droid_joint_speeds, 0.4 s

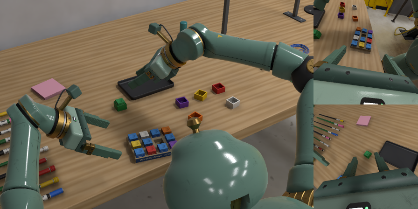R joints -13 130 49 85 -72 51 -17, 770 -296 112, 66 34 -67, 46 -89 0, 50. L joints 123 -2 -67 38 -85 107 -104, 667 -109 73, -37 -76 -53, -90 44 0, 110. Torso joints 14. Camera -28 418 804, 57 -57 -59, -70 -71 1

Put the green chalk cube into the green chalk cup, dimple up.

[0.03, -0.04, 0.06, 0.02, -0.07, 0.09, 0.00, 0.54, 0.02, 0.04, 0.01, 0.04, 0.00, 0.02, 0.02, 0.00, -0.002]
